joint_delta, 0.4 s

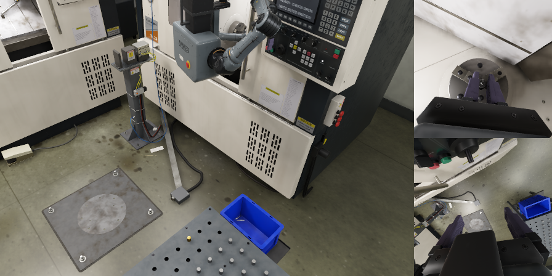R joints 160 35 -117 117 -84 57 161, 346 -186 840, 0 0 -100, 0 -100 0, 94. L joints 60 30 -63 49 23 -82 133, 723 525 537, 28 87 -41, -61 -17 -78, 20. Torso joints 568. Base. Camera -800 -1519 1660, 37 64 -68, 87 -48 2

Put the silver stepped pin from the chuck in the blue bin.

L499502500504500499500480 B500500500
